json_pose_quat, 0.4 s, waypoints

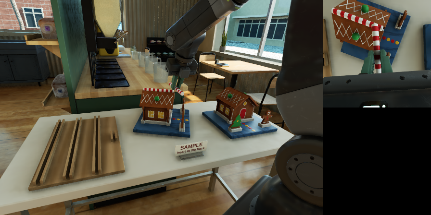R 566 -102 211, 38 -14 -91, -34 -94 0, 13. Base. Camera 44 390 429, 71 -57 -41, -61 -79 4
{"arm": {"position": [0.566, -0.102, 0.211], "rotation": [0.034, 0.963, -0.172, 0.205], "gripper": 0.013}, "base": [0.000, 0.000, 0.000]}

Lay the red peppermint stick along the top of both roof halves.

{"arm": {"position": [0.523, -0.241, 0.236], "rotation": [0.037, 0.963, -0.173, 0.205], "gripper": 0.010}}
